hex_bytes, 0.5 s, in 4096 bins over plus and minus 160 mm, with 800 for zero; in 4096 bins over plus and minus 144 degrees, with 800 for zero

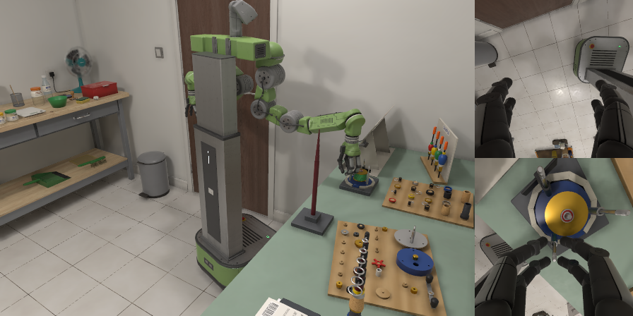R 494 740 1457, 0 100 0, 35 0 -93, 18, tips 19 -17 147, 18 17 147, -18 13 146, -18 -13 146. L -300 697 2210, 0 100 0, 62 0 -78, 126, tips 18 74 147, 18 -74 147, -18 -74 147, -18 74 147. Base. Camera 820, -1 41 91, 100 3 0

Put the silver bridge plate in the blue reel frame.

808808724800800800DD880080E7F48007F280480081C80E8007F480C800800800800800800000800800800800800800800800800800800800800800800
